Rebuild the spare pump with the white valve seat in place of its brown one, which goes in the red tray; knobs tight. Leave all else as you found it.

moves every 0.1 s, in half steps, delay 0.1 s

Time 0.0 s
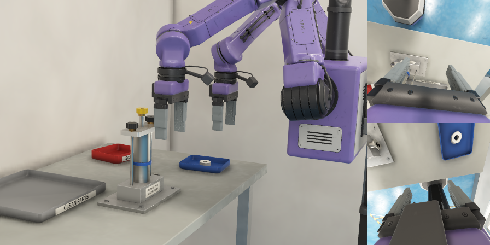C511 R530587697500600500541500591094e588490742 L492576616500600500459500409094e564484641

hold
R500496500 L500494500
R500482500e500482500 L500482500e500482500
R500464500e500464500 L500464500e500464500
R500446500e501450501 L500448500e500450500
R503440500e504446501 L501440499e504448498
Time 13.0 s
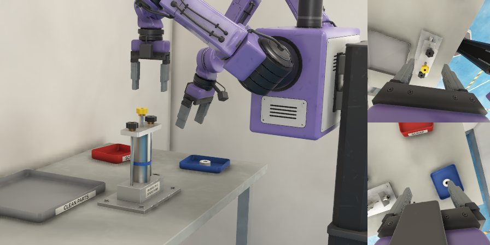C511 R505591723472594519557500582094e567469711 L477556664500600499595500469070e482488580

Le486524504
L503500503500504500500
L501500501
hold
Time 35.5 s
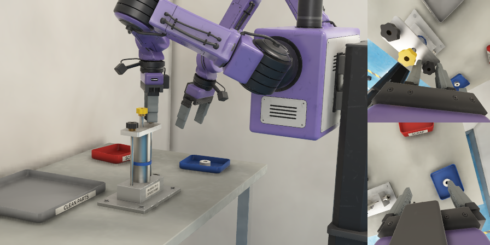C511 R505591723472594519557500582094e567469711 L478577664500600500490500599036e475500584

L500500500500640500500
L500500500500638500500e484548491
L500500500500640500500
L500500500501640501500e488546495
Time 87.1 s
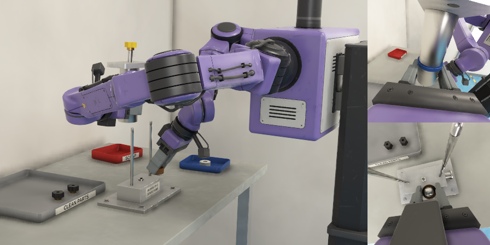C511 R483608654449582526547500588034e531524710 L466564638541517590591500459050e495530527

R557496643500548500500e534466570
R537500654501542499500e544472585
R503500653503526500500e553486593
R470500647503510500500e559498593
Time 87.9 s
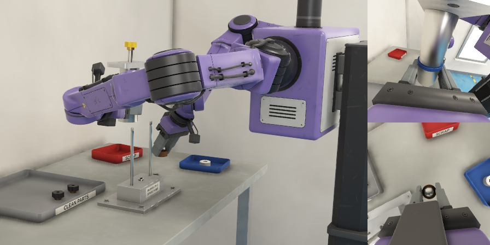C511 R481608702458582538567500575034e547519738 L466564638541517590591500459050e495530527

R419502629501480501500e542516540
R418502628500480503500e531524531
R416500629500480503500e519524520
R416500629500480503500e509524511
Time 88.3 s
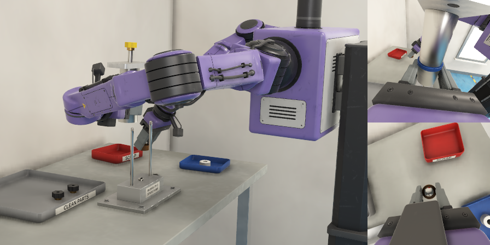C511 R466609725454582533558500582034e554522745 L466564638541517590591500459050e495530527

R419502629501480501500e499528501
R419502626500480500500e488536492
R420506622499482501500e476550481
R427514612500482503500e469560472
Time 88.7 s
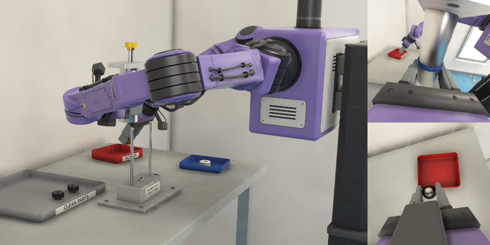C511 R452610748451583527547499588034e554527746 L466564638541517590591500459050e495530527

R449540581
R471562547
R490564518500498503500
R497552503
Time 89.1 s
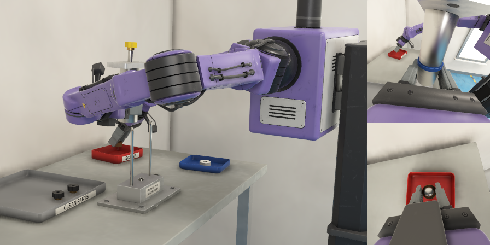C511 R443618761448582524542500591034e549538741 L466564638541517590591500459050e495530527

R500538497
R503528497
R501516499
R503506500500500500510
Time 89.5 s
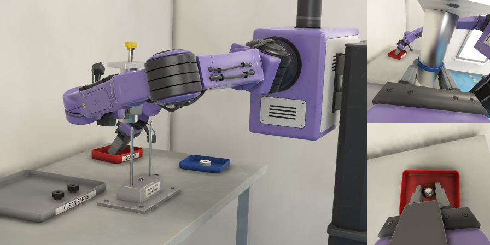C511 R442624761448582523541500591034e547544737 L466564638541517590591500459050e495530527

R501500499500500500509
hold
hold
hold
R503498500
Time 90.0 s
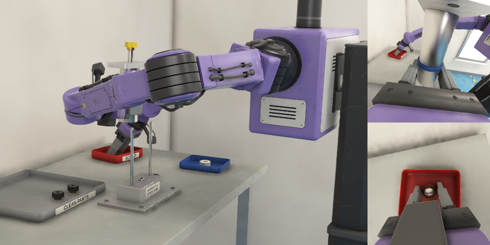C511 R442625761448582523541500591043e546545736 L466564638541517590591500459050e495530527

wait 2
R501490501
R499482501
R497476503
R499478501
R500484503
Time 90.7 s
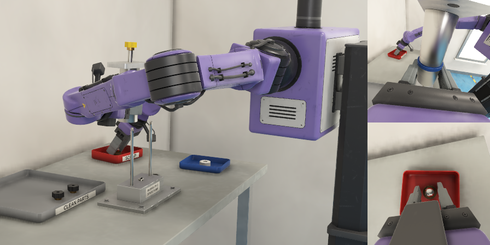C511 R442623761448582523541500591043e547543737 L466564638541517590591500459050e495530527

hold
hold
hold
R503498500500500500470
hold
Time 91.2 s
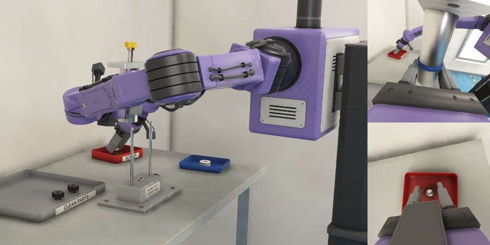C511 R442622762448582523541500591043e547542737 L466564638541517590591500459050e495530527

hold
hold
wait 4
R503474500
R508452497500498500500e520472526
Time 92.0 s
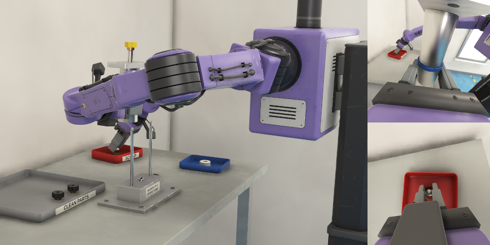C511 R442622762448582523541500591020e547542737 L466564638541517590591500459050e495530527

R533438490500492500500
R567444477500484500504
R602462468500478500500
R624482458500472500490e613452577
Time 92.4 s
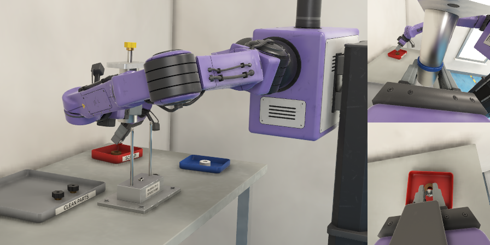C511 R446613760447582522537499593022e553535745 L466564638541517590591500459050e495530527

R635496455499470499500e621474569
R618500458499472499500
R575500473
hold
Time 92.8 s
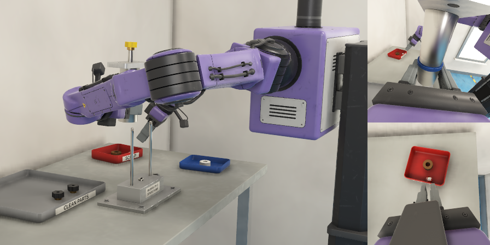C511 R465611754444582514523499597012e573528758 L466564638541517590591500459050e495529527

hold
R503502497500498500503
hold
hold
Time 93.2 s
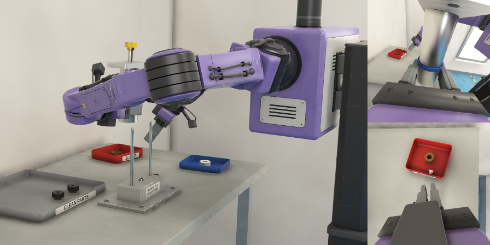C511 R471611752444582511518499598012e577528759 L466564638541517590591500459050e495529527

hold
R486500509498512490500
R467502519493528478500
R445504528488544465500
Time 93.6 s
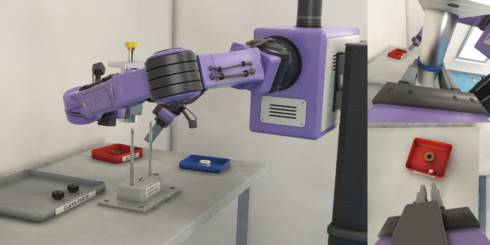C511 R471611752445583511519499598015e576528758 L466564638541517590591500459050e495529527

R434504532485554457523
R436512526481552459500
R447520517481544467500
R468530509486528479500
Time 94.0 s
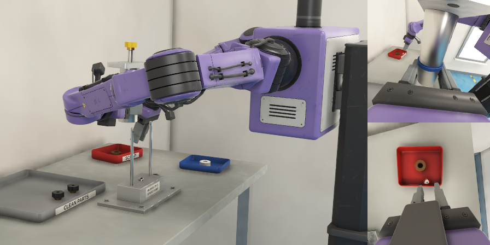C511 R462613757467593517543499590029e555529747 L466564638541517590591500459050e495529527

R486532504492514490500
R497526503
R501512501500502500500
R501504501
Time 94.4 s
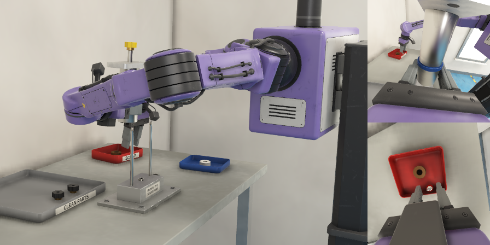C511 R456618758482597513557500582038e544538735 L466564638541517590591500459050e495529527

hold
hold
hold
R503510500 L503494500
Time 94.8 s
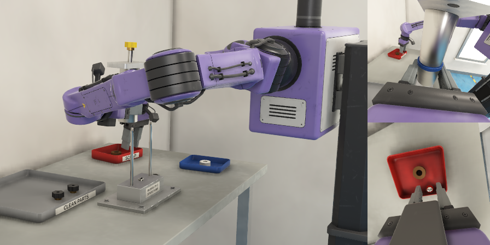C511 R456619758482597513558500582038e544538735 L466564638541517590591500459050e495529527

R506520500
R504528498
R504526498
R503522500
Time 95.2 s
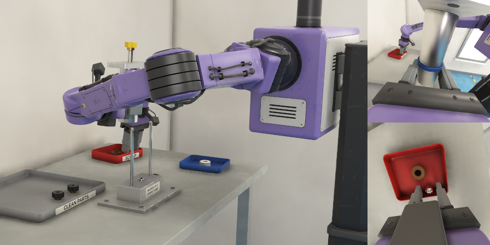C511 R456623758482597513558500582038e544540734 L466564638541517590591500459050e495529527

R503518500
R503512500
hold
hold
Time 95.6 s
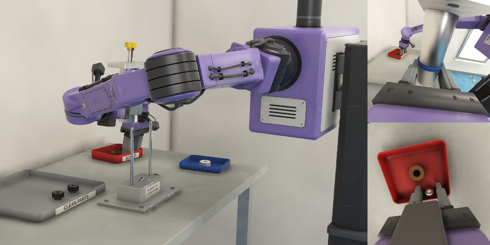C511 R456626758482597513558500582038e543542732 L466564638541517590591500459050e495529527

hold
R503498500500500500475
hold
hold
hold
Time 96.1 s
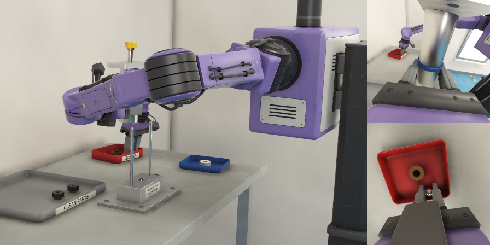C511 R456626758482597513558500582020e543543732 L466564638541517590591500459050e495529527

hold
R503498500500500500492
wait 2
R500476500
R499452501e511478518
R500430503
R508426500500496503500
R531436493503488505500
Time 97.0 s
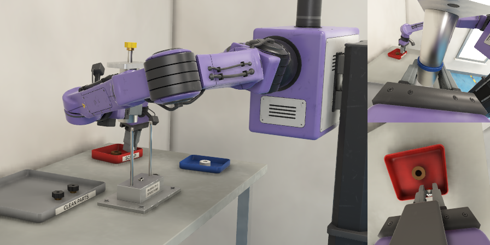C511 R456620758482597513558500582020e544539735 L466564638541517590591500459050e495530527

R561454483506478508500
R596476471508466512500e614440594
R621490461508458518500e640452593
R635498452505452521500e650470581
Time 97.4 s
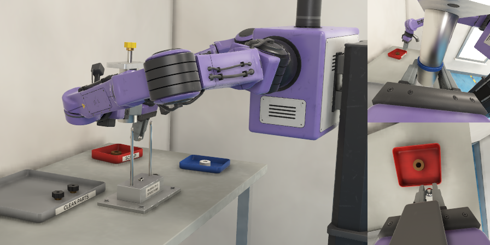C511 R464611756475596515548499588020e556528748 L466564638541517590591500459050e495530527

R637500449504452522500e655484564
R636502447504450522500e658506548
R634502446504450522500e665518532
R633502445501452523500e671530516
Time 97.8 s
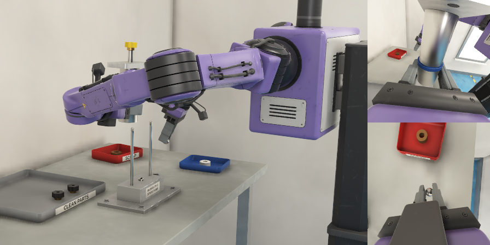C511 R487610748459591509521500598020e584524761 L466564638541517590591500459050e495529527

R632504446500454521500
R615512453498458520500
R594524461498466517500
R560534476499478510500
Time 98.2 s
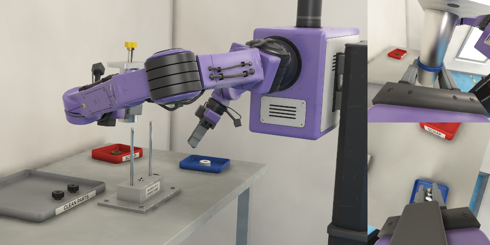C511 R510611740447584496493500600020e613529762 L466564638541517590591500459050e495530527

R532538488499488504500
R511528497
hold
R503504500
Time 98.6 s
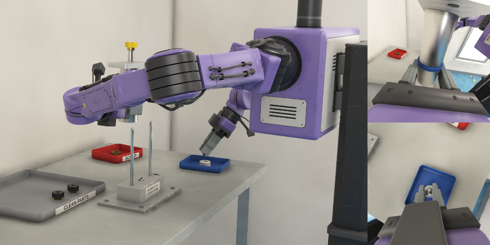C511 R517616736444582490483500598020e620532760 L466564638541517590591500459050e495530527

hold
hold
hold
hold
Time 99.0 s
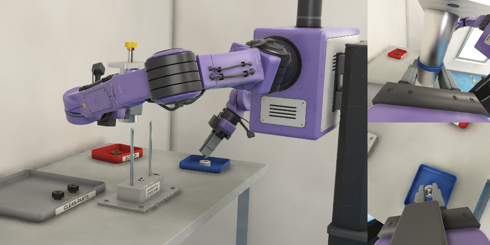C511 R517618736444582490482500598020e620532760 L466564638541517590591500459050e495530527

R501508499
R500516497
R503522497
R501518499
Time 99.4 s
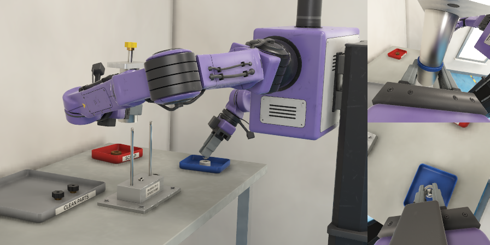C511 R517619736444582490482500598020e619532761 L466564638541517590591500459050e495530527

R503512500
R503504500501500501528
hold
R503500500
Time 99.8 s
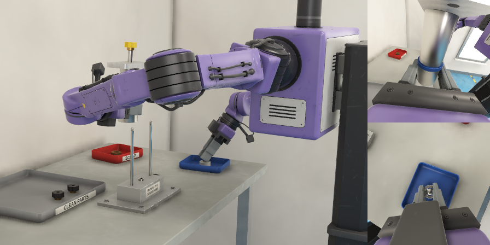C511 R517622736444582490482500598037e617532761 L466564638541517590591500459050e495530527

hold
hold
hold
R503506500
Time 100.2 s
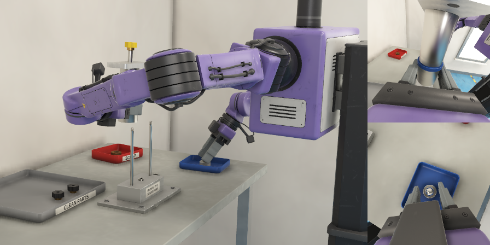C511 R517622736443582490482500598048e617533761 L466564638541517590591500459050e495530527

R503514500
R501518501
R501518501
R501512501
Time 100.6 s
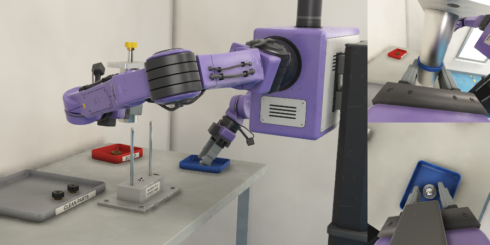C511 R517624736443582490482500598048e616533761 L466564638541517590591500459050e495530527

hold
hold
hold
R503498500500500500460
R501498499500500500460
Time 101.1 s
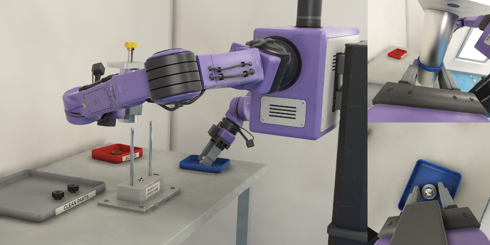C511 R517625736443582490482500598048e615533762 L466564638541517590591500459050e495530527

R501498499500500500460
R501498499500500500490
R503500500500500500490
R503500500500500500490
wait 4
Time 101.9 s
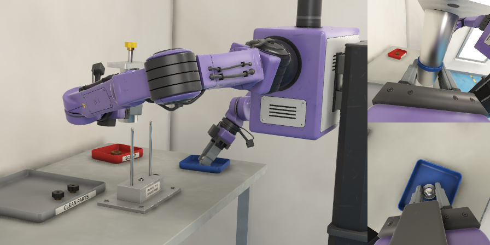C511 R517625736443582490482500598034e615533762 L466564638541517590591500459050e495530527

R503474500
R501446496500502500500
R492424479499510501500
R485422457500522500500
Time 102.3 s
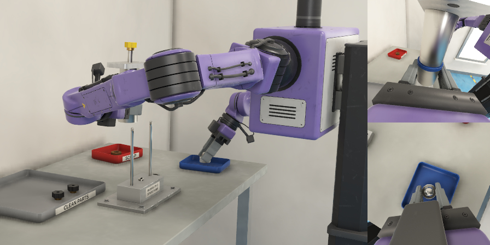C511 R517620736444582491483500599034e617532761 L466564638541517590591500459050e495530527

R475442429500536500500
R464466408500548500500e402504517 Le501498499
R456482390500558500500e346512512
R451486378499564501500e306522495
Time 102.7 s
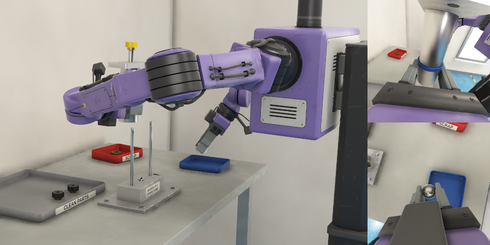C511 R512611723444583504506499600034e611531762 L466564638541517590591500459050e495529527

R451486372500568503500e282530468
R453486369500568503500
R455486368500566503500
R456484366500560503500
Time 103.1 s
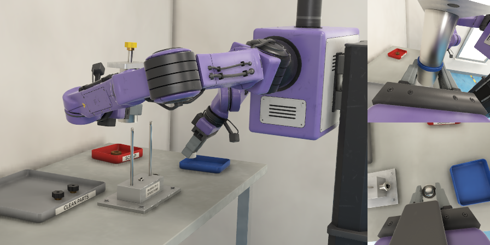C511 R504609701450583526545499589034e575536758 L466564638541517590591500459050e495529527

R456486369500546503500e346520372
R456490375500526503500e383516379
R458494382499504501500e418520394
R457496386499486501500e441516412
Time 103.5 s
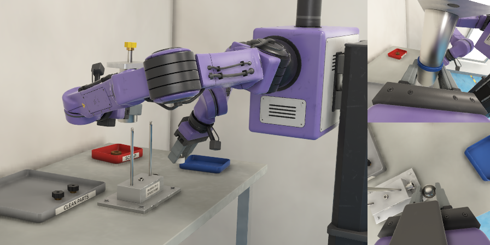C511 R496607681457582538566499575034e546539737 L466564638541517590591500459050e495529527

R454498389499470501500e458518424
R453500391499462501500e468520434
R448502405499462501500e476520440
R444504425499466501500e485518457
